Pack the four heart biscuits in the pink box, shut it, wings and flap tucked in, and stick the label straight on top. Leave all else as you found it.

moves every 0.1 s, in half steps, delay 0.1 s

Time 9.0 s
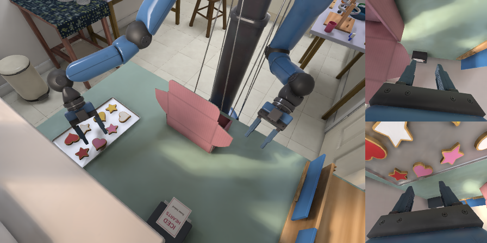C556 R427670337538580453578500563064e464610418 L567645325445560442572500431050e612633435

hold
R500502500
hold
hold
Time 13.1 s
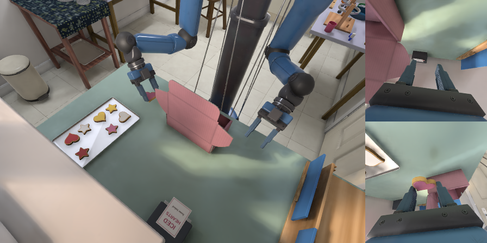C556 R479660386540581457572501569051e514637460 L567645325445560442572500431050e612633435

R602486489500494498500
R600490470
R597496455498496498500
R593506444498494498500
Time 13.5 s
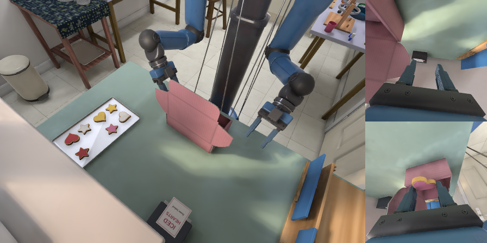C556 R502657384542581459570500571051e520636470 L568645325445560442572500431050e612633435

R590514439498494498500
R585522436498496498500
R581530433500496498500
R579538433500494500500
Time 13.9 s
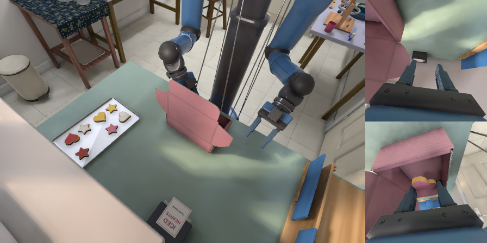C556 R522660371544580460567500574051e516637469 L567645325445560442572500431050e612633435

R575546436498494500500
R565556442498496498500
R553560452
R535554469498498500500
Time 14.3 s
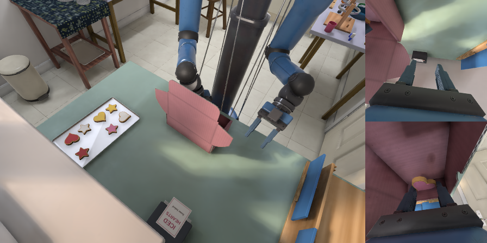C556 R538670358546580462564500577051e513637459 L568645325445560442572500431050e612633435

R518544483
R506532491
R503518496500500500511
hold
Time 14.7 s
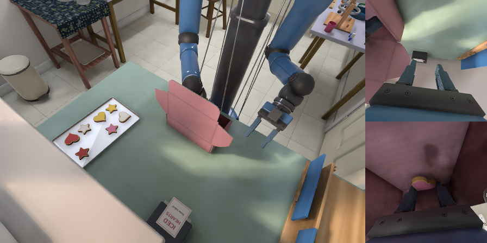C556 R543680353546580462564500577051e513637456 L568645325445560442572500431050e612633435

R500502500
hold
hold
hold
